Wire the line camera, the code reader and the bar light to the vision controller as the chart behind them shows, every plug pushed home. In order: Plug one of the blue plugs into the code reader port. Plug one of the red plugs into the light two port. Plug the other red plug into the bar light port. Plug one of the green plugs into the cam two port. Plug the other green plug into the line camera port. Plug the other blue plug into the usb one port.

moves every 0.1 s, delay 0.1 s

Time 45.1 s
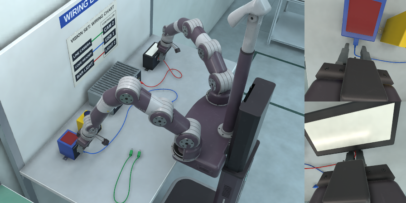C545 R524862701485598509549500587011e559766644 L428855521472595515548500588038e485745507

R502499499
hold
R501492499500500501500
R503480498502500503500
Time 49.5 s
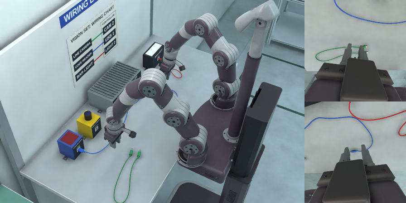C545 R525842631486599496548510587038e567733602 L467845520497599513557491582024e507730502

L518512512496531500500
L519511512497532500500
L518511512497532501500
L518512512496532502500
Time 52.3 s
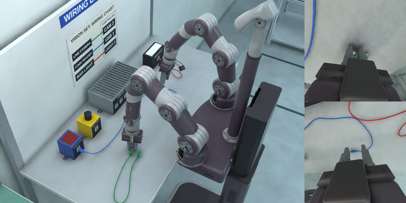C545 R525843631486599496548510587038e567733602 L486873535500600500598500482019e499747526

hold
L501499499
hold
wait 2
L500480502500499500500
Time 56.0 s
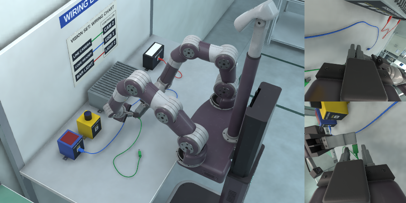C545 R487854573437564456533573559038e552754589 L481854578533574558537433565007e493752526

R501499499500500500490
hold
hold
hold
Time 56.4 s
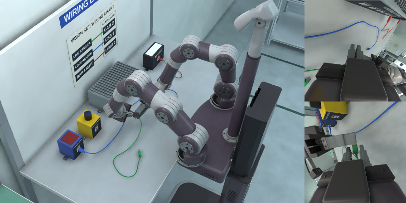C545 R487854573437564456533573559028e552754589 L481854578533574558537433565007e493752526

R501499500500500500472
hold
hold
hold
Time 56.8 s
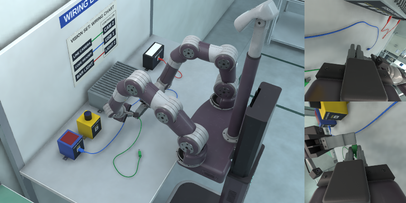C545 R487854573437564456533573559014e552754589 L481854578533574559537433565007e493752525

hold
hold
L501500500500500500516
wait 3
L498491493
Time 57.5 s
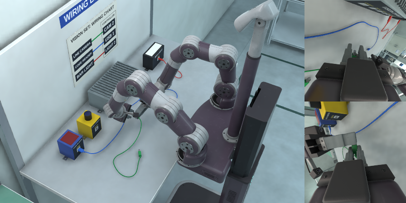C545 R487854573437564456533573559014e552754589 L481855578533574559536433565023e493753526

L492479482
R499497506504500498500 L485474467496499503500
R494493519512500493500 L481479453490499507500
R490494531521499488500 L478486443485499511500
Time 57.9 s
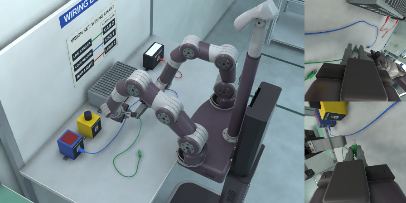C545 R487854574438566457534572561014e552753589 L477848571531576557537435566023e495747519

R489502537528499484500 L477493440482498513500
R489505535527500485500 L480497448483498512500
R492503525519501490500 L487499465488499509500
R496502516512501494500 L493499479492500506500
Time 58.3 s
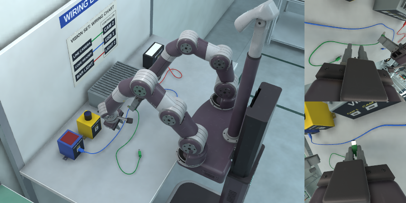C545 R482854588455588483545539581014e546746588 L468844547515591539544458579023e500737509

R498502512509500495500 L495499483493500504500
R498503511509500495500 L495498484494500504500
R498503511509500495500 L495499484494500504500
R498503511508500496500 L495499484494499504500
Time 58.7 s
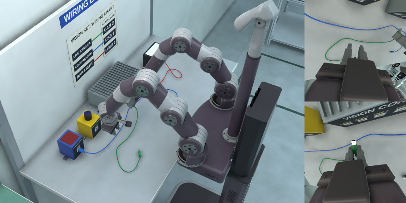C545 R480855594463593497548522585014e540743587 L465844539508595531547469583023e502735507

R498503511508500496500 L495499484495499504500
R497506514509501496500 L495498481494500505500
R495515518510501496500 L492498473491500507500
R494518518509500496500 L491498473491500507500
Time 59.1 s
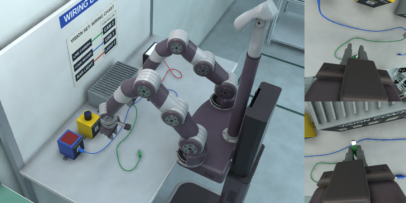C545 R479857599470595508549508587014e536745586 L462843531502597523548479585023e503734505

R495511512 L494498485
R497503505
R499499502
R500499501
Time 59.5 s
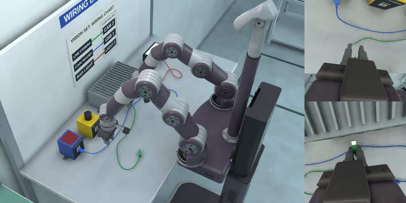C545 R476863604473595515549500587014e532751587 L459843524496599515549488586023e504732504

R500500501
R500500501
hold
R500499500
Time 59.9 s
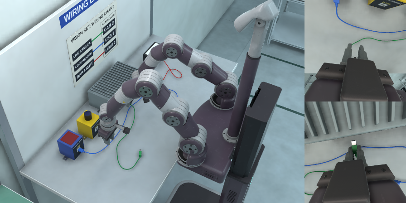C545 R476863605473595515549500587014e531751587 L459843524496599515549489587023e504732504

hold
hold
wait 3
R502500501
hold
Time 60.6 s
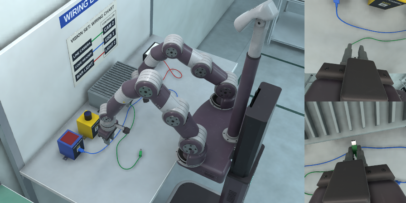C545 R475863605473595515549500587014e531752587 L459843524496599515549489587023e504732504

hold
hold
R499500501500500501500
R497500502
R497500502
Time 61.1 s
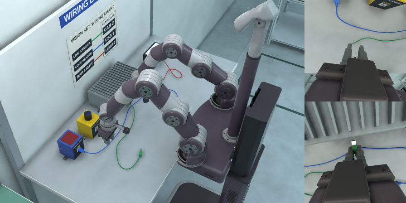C545 R475863605472595515549500587014e531752587 L459843524496599515549489587023e504732504

R498499502
R498499502500501501500
R498499502
R497499502
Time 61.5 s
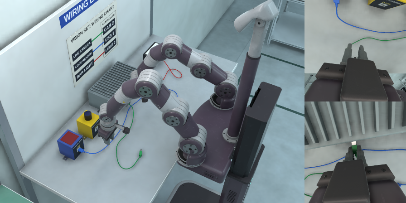C545 R474864606472595515549500587014e531753588 L459843524496599515549489587023e504732504

R497499502
R495499503
R494499504
R493499504
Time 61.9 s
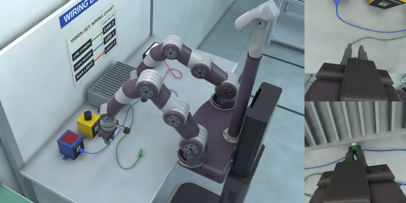C545 R473864606473595515550500587014e530754588 L459843523496599515549489587023e504733504

L500500501499500500500
hold
hold
R496499503
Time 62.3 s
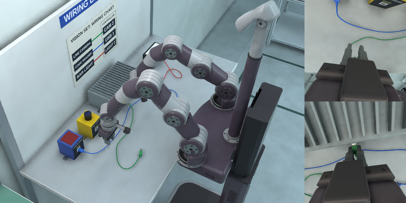C545 R473864606473595515550500587014e530754588 L460843523496599514549489587023e504733504

R499499501
R502499499
R504498498
R505498498
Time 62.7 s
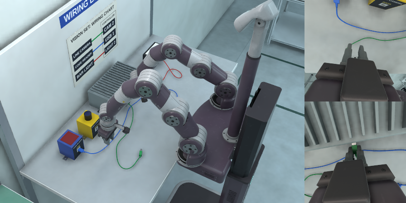C545 R473864606472595515550500587014e530753588 L459843524496599514549489587023e504733504

R505498499
hold
hold
hold
hold
